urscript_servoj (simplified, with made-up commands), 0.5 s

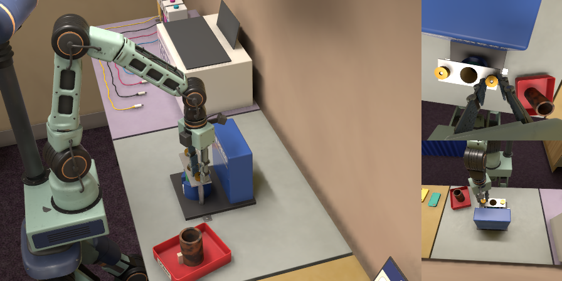R joints -17 8 -25 123 4 50 145, 393 -37 139, -1 0 -100, 43 -91 0, 32. Torso joints 332. Base. Camera 109 -1371 1279, 19 78 -60, 96 -27 -5
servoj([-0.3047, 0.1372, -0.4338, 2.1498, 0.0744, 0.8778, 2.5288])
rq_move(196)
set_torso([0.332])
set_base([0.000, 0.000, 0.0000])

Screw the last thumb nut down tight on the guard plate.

servoj([-0.3652, 0.1376, -0.4916, 2.1518, 0.0763, 0.8744, 2.8473])
rq_move(252)
set_base([0.000, 0.000, -0.0001])
